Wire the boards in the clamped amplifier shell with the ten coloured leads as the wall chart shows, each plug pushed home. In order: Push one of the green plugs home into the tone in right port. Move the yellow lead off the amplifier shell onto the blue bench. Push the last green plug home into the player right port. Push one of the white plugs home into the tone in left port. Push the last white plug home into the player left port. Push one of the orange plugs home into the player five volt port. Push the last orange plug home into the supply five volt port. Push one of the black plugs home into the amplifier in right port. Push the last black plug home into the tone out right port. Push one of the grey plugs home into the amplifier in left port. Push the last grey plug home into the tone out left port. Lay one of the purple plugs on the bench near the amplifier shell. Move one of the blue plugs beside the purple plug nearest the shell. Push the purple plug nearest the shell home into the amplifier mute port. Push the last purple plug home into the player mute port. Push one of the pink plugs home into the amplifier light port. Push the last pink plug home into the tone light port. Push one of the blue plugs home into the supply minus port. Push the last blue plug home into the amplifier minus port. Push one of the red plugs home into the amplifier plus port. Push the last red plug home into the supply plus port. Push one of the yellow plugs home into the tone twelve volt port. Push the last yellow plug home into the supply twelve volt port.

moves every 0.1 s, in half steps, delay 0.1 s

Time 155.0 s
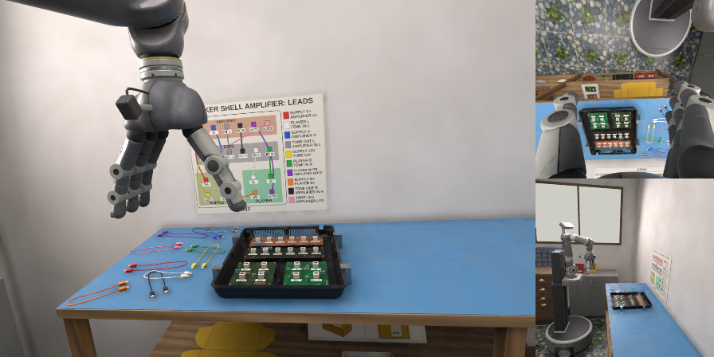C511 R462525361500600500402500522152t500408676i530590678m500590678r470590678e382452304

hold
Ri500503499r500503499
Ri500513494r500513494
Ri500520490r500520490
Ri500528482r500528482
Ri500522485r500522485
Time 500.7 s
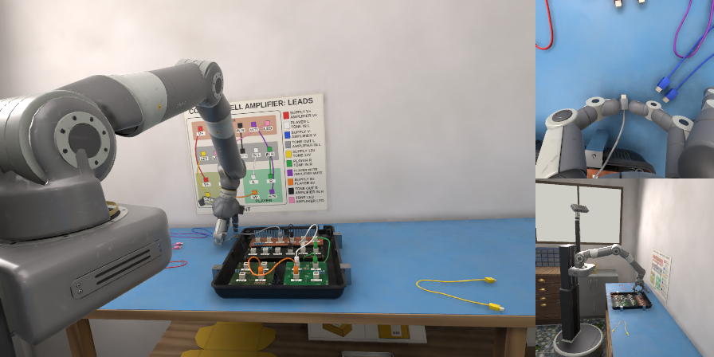C511 R445604506474597498508504600011t500482658i530624657m500516660r470625657e459473432

Rt500504500m500494500
Rt500500499m500498499
Rt500502497i500497503m500494496r500497503
Rt500505496i500493506m500491494r500493506
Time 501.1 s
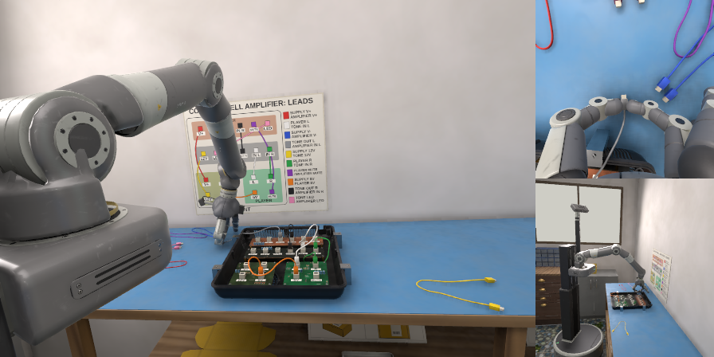C511 R445604506474597498508504600005t500485659i530624657m500513662r470625657e459473432

Rt500506496m500490494r500493506
Rt500507496i500492506r500492506
R501502498498500499500i500492506r500492506
R500500500i500492506r500492506
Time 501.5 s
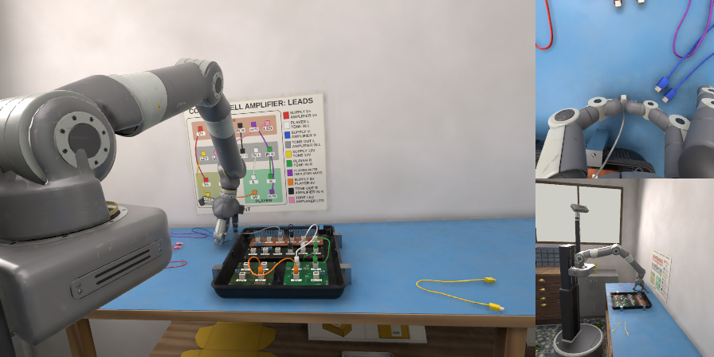C511 R445604506475597499508503600005t500484658i530618663m500512660r470621660e459473432

R498498499i500492505r500492506
R499494497i500492505r500492506
R501482498i500492505r500492506
R501470498i500492505r500492505
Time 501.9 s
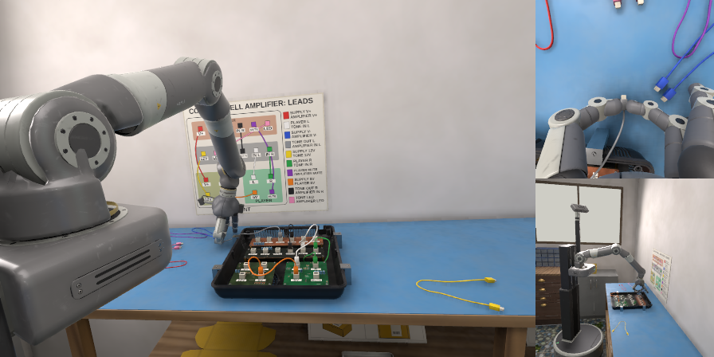C511 R445603506475597499508503600005t500484658i530609669m500512660r470617663e458472432

R501470498i500493504r500492505
R500476500r500492505
R500488500r500492505
Ri500498501r500492505
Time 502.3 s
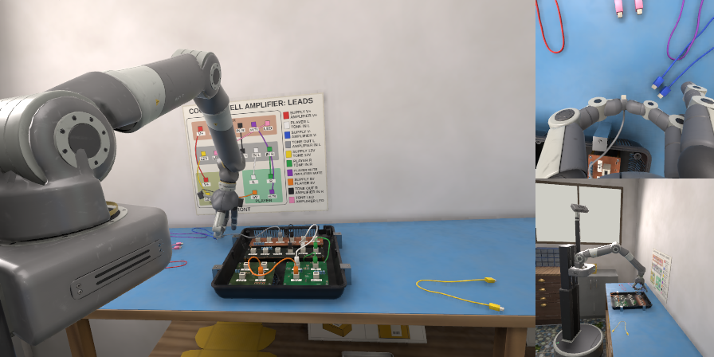C511 R445597506475597498508504600005t500484658i530600675m500512660r470606671e458468430

hold
hold
R500504500
R500512500i500499500r500500499
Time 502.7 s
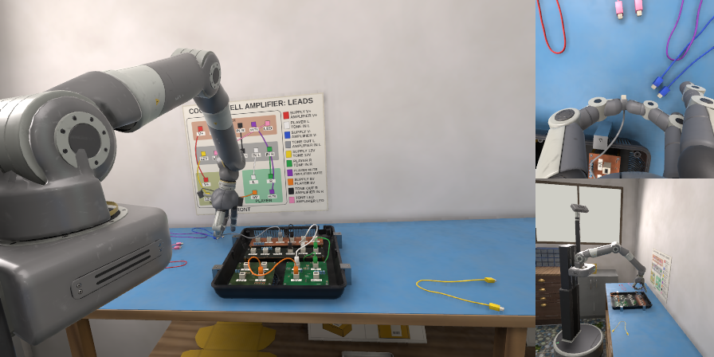C511 R445596506475597498508504600005t500484658i530598675m500512660r470598675e458468430

R500520500
R500526500
R500524500i500498501r500497501
R501522498
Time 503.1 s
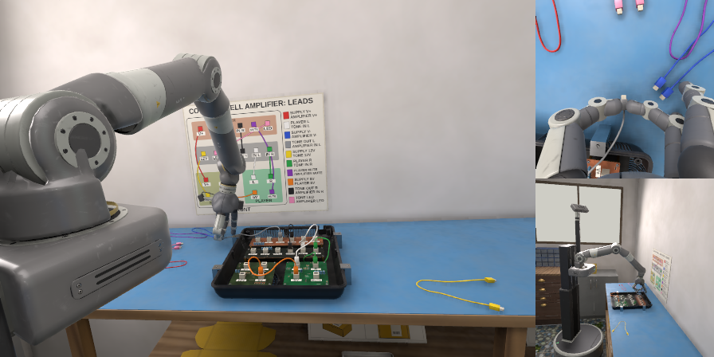C511 R445600506475597498508504600005t500484658i530597675m500512660r470599674e458471431

R501522498
R501520498
R501518498
Rt500505497m500492496r500497502
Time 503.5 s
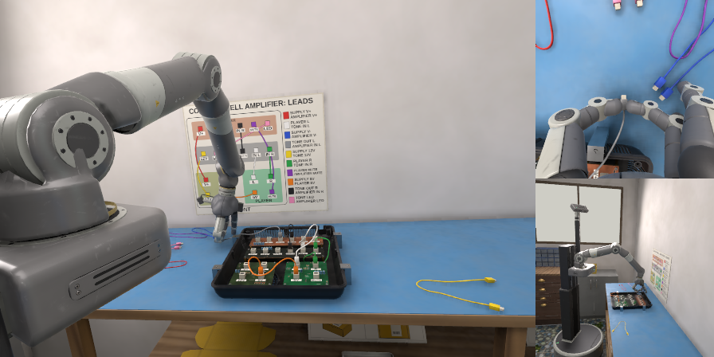C511 R445602506476597502508500600005t500484658i530595676m500512660r470599674e458470431

Rt500502499m500497499r500499501
Rt500499500m500501500r500499500
Rt500498500m500502500r500499500
Rt500496500m500504500r500498501
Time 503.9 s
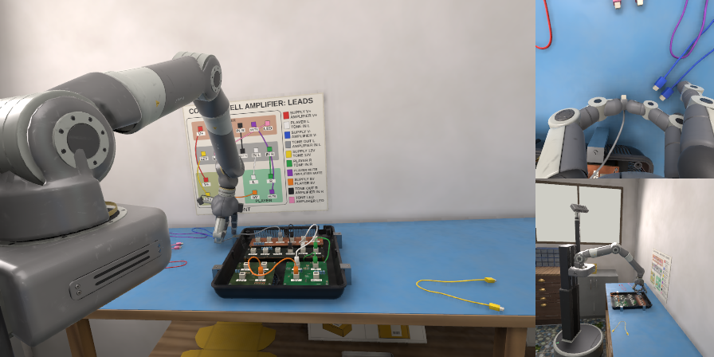C511 R445602506476597502508499600005t500484658i530595676m500512661r470601673e459470431

Rm500504500
hold
Rr500495503
Rr500494503
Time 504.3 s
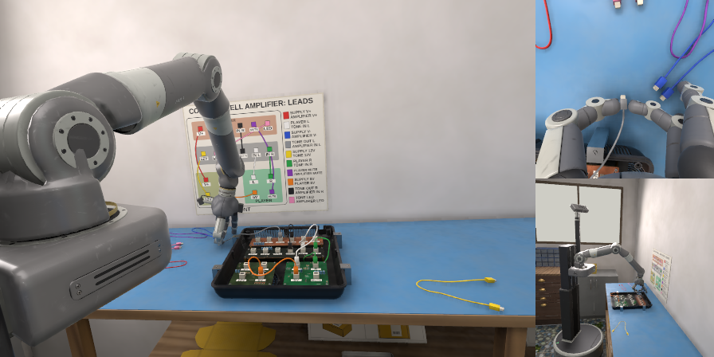C511 R445602506476597502508500600013t500481658i530595676m500516661r470603672e459470431

R501512498
R503510497r500493504
Rr500493504
Rr500492504
Rr500491504
R501512496r500491505
Rr500491505
